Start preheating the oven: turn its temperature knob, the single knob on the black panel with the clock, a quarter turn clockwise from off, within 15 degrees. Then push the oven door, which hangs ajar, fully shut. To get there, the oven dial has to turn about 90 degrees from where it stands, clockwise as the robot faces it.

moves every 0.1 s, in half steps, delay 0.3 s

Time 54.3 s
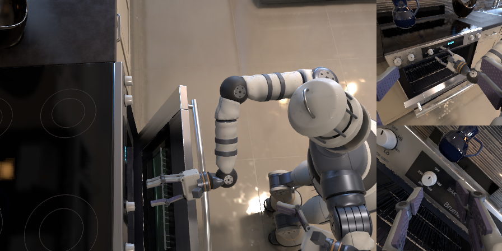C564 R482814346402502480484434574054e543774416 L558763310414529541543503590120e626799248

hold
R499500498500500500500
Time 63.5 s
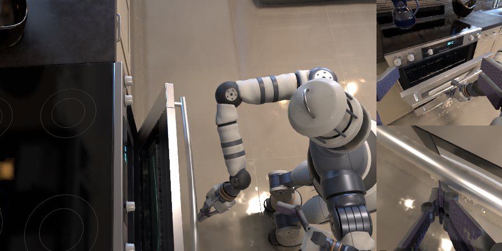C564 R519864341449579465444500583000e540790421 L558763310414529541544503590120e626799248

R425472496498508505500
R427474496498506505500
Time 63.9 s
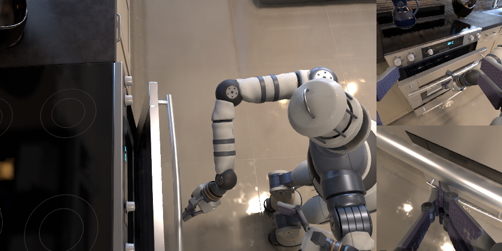C564 R506859340446578467448500585000e540787421 L558763310414529541544503590120e626799248

R436484496499506503500
R445488497499504503500
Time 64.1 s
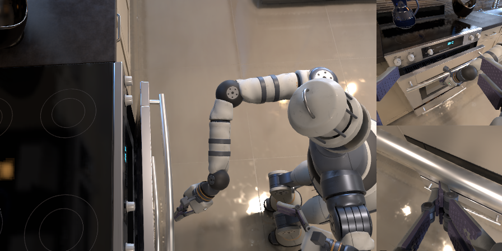C564 R499856339445577467449500586000e541786420 L558763310414529541544503590120e626799248

R457490496
R464492497499502503500
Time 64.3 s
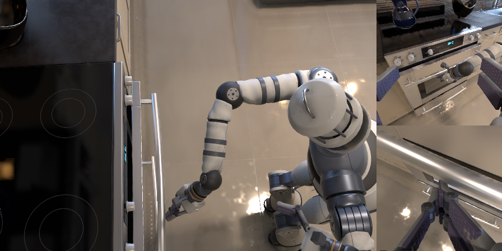C564 R492855339444576468451500587000e541787419 L558763310414529541544503590120e626799248

R471494497499502503500
R477496497499502503500
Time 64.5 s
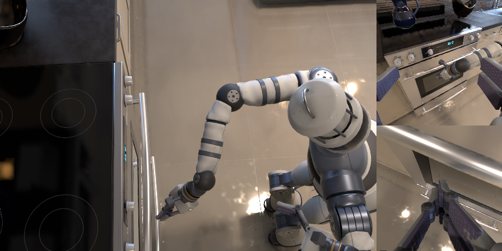C564 R487853339443576469452500588000e541787417 L558763310414529541544503590120e626799248

R487498499499502503500
hold
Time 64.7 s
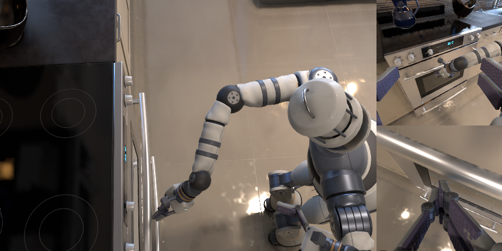C564 R483853338442576469453500588000e541788415 L558763310414529541544503590120e626799248

hold
R512494502501500502540
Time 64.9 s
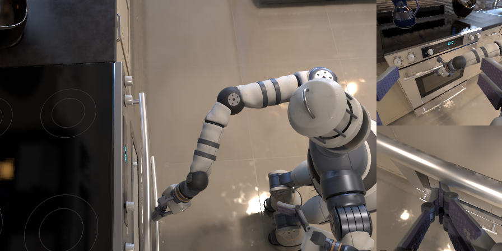C564 R482853338442575469453500588000e541788415 L558763310414529541544503590120e626799248

R534488503500500500540
R563478506500500500540
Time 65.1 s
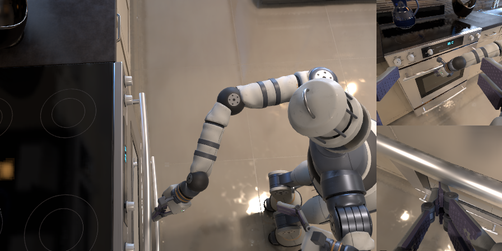C564 R482853338442575469453500589000e541788415 L558763310414529541544503590120e626799248

R583468507500500500540
R587458507500500500540
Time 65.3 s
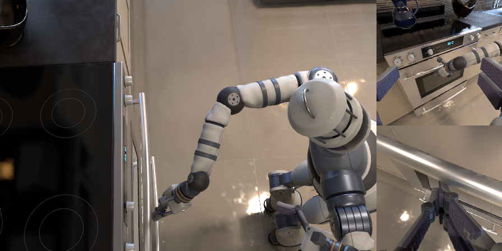C564 R483852338441575469453500589000e541788415 L558763310414529541544503590120e626799248

R585454506501500497540
R565460506501500497540
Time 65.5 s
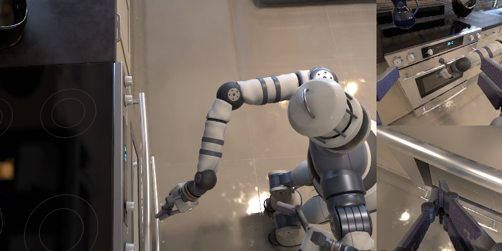C564 R490850339441574469453500589002e541785417 L558763310414529541544503590120e626799248

R545470503502500499540
R522484502502500499540
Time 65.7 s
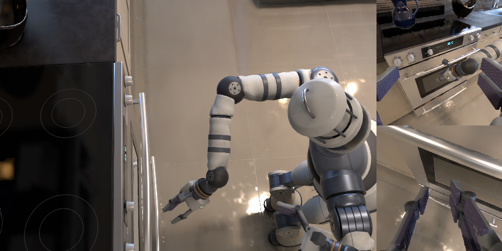C564 R498845340441574469453500589049e541781420 L558763310414529541544503590120e626799248

R509494501502500499534
hold
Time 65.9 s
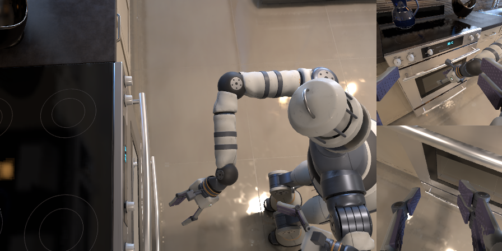C564 R504841340441574469453500588073e541777422 L558763310414529541544503590120e626799248

hold
hold
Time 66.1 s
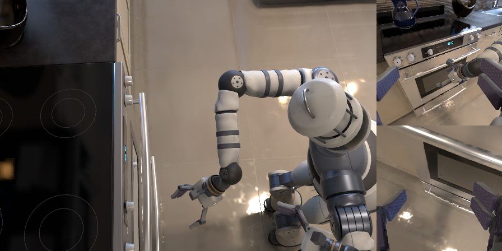C564 R506840340441574469453500589105e542775422 L558763310414529541544503590120e626799248

hold
hold
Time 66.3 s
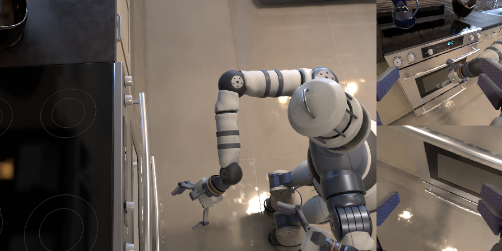C564 R506840340441575469453500588119e542775422 L558763310414529541544503590120e626799248

hold
hold
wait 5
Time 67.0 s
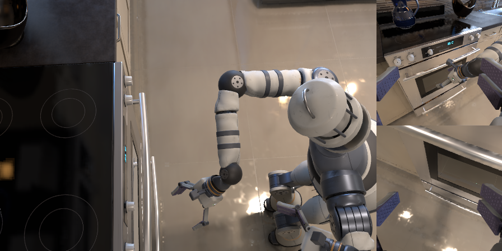C564 R506840340441575469453500588119e542775422 L558763310414529541544503590120e626799248

hold
hold
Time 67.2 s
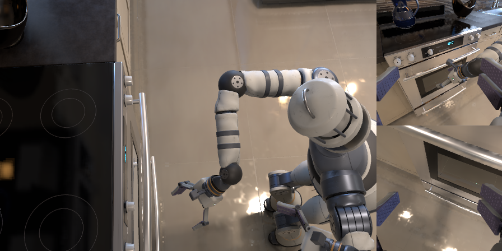C564 R506840340441575469453500588119e542775422 L558763310414529541544503590120e626799248

hold
hold
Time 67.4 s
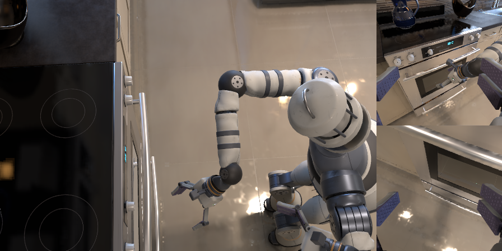C564 R506840340441575469453500588119e542775422 L558763310414529541544503590120e626799248

hold
hold
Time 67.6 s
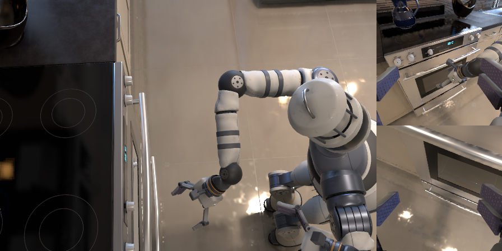C564 R506840340441575469453500588119e542775422 L558763310414529541544503590120e626799248

done
